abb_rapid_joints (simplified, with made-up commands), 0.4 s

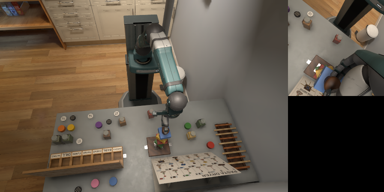R joints -7 32 71 77 -166, 654 46 352, 60 -8 -80, -79 10 -60, 30, tips 15 25 124, 21 68 126, 4 72 126. Torso joints 696. Base. Camera 896 -115 1115, -50 9 -86, 11 99 3
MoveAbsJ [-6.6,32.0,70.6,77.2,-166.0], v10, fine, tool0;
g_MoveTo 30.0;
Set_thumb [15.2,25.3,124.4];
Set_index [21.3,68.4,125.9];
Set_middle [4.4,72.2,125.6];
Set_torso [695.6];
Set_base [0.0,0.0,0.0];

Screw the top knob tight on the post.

MoveAbsJ [-8.2,36.9,62.8,80.3,-125.9], v80, fine, tool0;
g_MoveTo 14.5;
Set_thumb [15.9,30.8,123.5];
Set_index [20.9,62.5,124.8];
Set_middle [4.4,69.3,124.5];
Set_base [0.1,0.0,0.0];
